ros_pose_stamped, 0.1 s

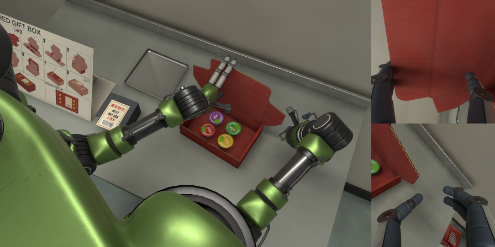R 640 -216 192, 64 21 -74, 73 -48 49, 40, tips 0 -29 145, 12 28 147, -12 28 146. L 616 52 233, 96 6 -26, -26 -2 -96, 126, tips 0 76 146, 12 -78 145, -12 -78 145. Base. Camera 59 -251 1147, 34 30 -89, 62 -79 -2
right_pose: {position: {x: 0.6397, y: -0.2159, z: 0.1915}, orientation: {x: 0.786, y: 0.504, z: 0.347, w: 0.089}}
right_gripper: {position: 0.0400}
right_thumb: {thumb_x: 0.0000, thumb_y: -0.0292, thumb_z: 0.1453}
right_index: {index_x: 0.0115, index_y: 0.0280, index_z: 0.1466}
right_middle: {middle_x: -0.0115, middle_y: 0.0278, middle_z: 0.1463}
left_pose: {position: {x: 0.6157, y: 0.0517, z: 0.2335}, orientation: {x: -0.578, y: 0.545, z: -0.416, w: 0.442}}
left_gripper: {position: 0.1261}
left_thumb: {thumb_x: 0.0000, thumb_y: 0.0755, thumb_z: 0.1456}
left_index: {index_x: 0.0115, index_y: -0.0783, index_z: 0.1450}
left_middle: {middle_x: -0.0115, middle_y: -0.0781, middle_z: 0.1450}
base: {forward: 0.0000, left: 0.0000, turn_left: 0.000}

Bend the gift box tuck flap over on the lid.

right_pose: {position: {x: 0.6403, y: -0.2158, z: 0.1914}, orientation: {x: 0.786, y: 0.504, z: 0.347, w: 0.089}}
right_gripper: {position: 0.0402}
right_thumb: {thumb_x: 0.0000, thumb_y: -0.0295, thumb_z: 0.1453}
right_index: {index_x: 0.0115, index_y: 0.0276, index_z: 0.1461}
right_middle: {middle_x: -0.0115, middle_y: 0.0282, middle_z: 0.1463}
left_pose: {position: {x: 0.5970, y: 0.0506, z: 0.2232}, orientation: {x: -0.569, y: 0.539, z: -0.429, w: 0.449}}
left_gripper: {position: 0.1228}
left_index: {index_x: 0.0115, index_y: -0.0729, index_z: 0.1463}
left_middle: {middle_x: -0.0115, middle_y: -0.0721, middle_z: 0.1470}
base: {forward: -0.0001, left: 0.0000, turn_left: 0.000}
